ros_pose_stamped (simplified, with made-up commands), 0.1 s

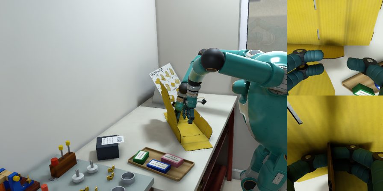R 525 -165 1, 29 8 -95, -3 100 8, 0, tips 0 -14 126, 12 2 125, -12 2 128. L 432 94 124, 18 0 -98, -28 96 -5, 32, tips 0 26 129, 12 -24 129, -12 -24 129. Base. Camera 391 1384 693, 20 -93 -30, -98 -18 -7
right_pose: {position: {x: 0.5253, y: -0.1647, z: 0.0013}, orientation: {x: -0.009, y: 0.988, z: 0.042, w: 0.148}}
right_gripper: {position: 0.0000}
right_thumb: {thumb_x: 0.0000, thumb_y: -0.0144, thumb_z: 0.1262}
right_index: {index_x: 0.0115, index_y: 0.0017, index_z: 0.1250}
right_middle: {middle_x: -0.0115, middle_y: 0.0017, middle_z: 0.1279}
left_pose: {position: {x: 0.4323, y: 0.0942, z: 0.1240}, orientation: {x: -0.143, y: 0.986, z: -0.012, w: 0.089}}
left_gripper: {position: 0.0324}
left_thumb: {thumb_x: 0.0000, thumb_y: 0.0257, thumb_z: 0.1292}
left_index: {index_x: 0.0115, index_y: -0.0240, index_z: 0.1287}
left_middle: {middle_x: -0.0115, middle_y: -0.0236, middle_z: 0.1286}
base: {forward: 0.0000, left: 0.0000, turn_left: 0.000}

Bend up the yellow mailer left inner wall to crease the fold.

right_pose: {position: {x: 0.5272, y: -0.1667, z: -0.0186}, orientation: {x: -0.006, y: 0.988, z: 0.044, w: 0.145}}
right_thumb: {thumb_x: 0.0000, thumb_y: -0.0015, thumb_z: 0.1211}
right_index: {index_x: 0.0115, index_y: -0.0077, index_z: 0.1232}
right_middle: {middle_x: -0.0115, middle_y: -0.0074, middle_z: 0.1230}
left_pose: {position: {x: 0.4123, y: 0.1288, z: 0.0889}, orientation: {x: -0.141, y: 0.987, z: -0.037, w: 0.062}}
left_gripper: {position: 0.0443}
left_thumb: {thumb_x: 0.0000, thumb_y: 0.0314, thumb_z: 0.1295}
left_index: {index_x: 0.0115, index_y: -0.0305, index_z: 0.1309}
left_middle: {middle_x: -0.0115, middle_y: -0.0300, middle_z: 0.1302}
